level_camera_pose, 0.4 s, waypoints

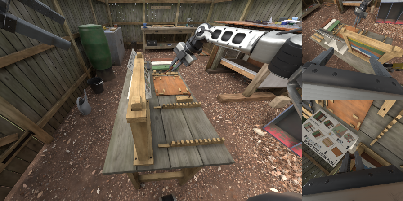R 122 239 559, -49 82 29, 57 55 -61, 15. L -222 33 299, 56 62 55, 45 33 -83, 110. Base. Head -11 41. Camera 517, 0 66 75, 100 0 0
R531560390451582529557555439015 L445508325556562555545533417110 B500500500 E500500

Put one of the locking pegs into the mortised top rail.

R521545388434572522521545413000
